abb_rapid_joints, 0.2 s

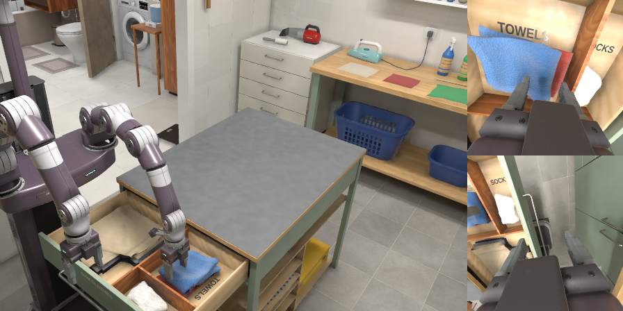R joints -2 32 15 103 0 31 2, 453 -177 980, 0 0 -100, 0 -100 0, 78. L joints -10 69 14 68 -1 28 10, 527 111 797, 1 0 -100, 0 -100 0, 61. Torso joints 779. Base. Camera 1283 -611 1911, -50 69 -52, 79 61 4
T_ROB_R: MoveAbsJ [-1.9,32.0,14.8,102.7,-0.3,30.6,2.2], vmax, fine, tool0;
T_ROB_R: g_MoveTo 78.4;
T_ROB_L: MoveAbsJ [-9.6,69.2,14.2,68.1,-0.6,28.1,10.2], vmax, fine, tool0;
T_ROB_L: g_MoveTo 60.9;
Set_torso [779.0];
Set_base [0.0,0.0,0.0];

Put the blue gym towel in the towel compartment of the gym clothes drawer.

T_ROB_L: MoveAbsJ [-8.2,64.1,14.4,71.7,-0.6,29.4,8.7], vmax, fine, tool0;
Set_base [-0.2,0.0,0.0];
